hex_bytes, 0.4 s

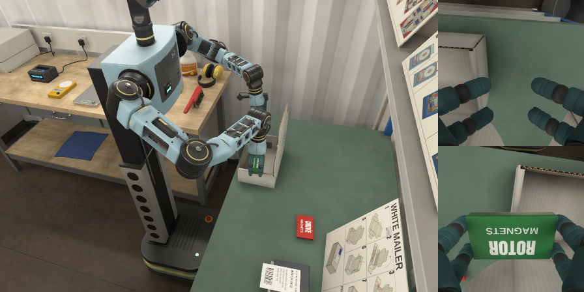R 97 856 829, -1 100 0, 18 0 98, 88, tips 19 -51 131, 19 53 131, -19 53 132, -19 -51 131. L 142 854 1127, 17 98 -5, 26 0 97, 36, tips 19 26 111, 19 -26 110, -19 -26 111, -19 26 111. Base. Camera 1846, -4 67 74, 100 6 0

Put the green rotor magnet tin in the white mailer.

7A2BD68938147F68FF59480080080080080080080080080080080080080280A801800800800AC6800800800800800800800800800800800800800800800
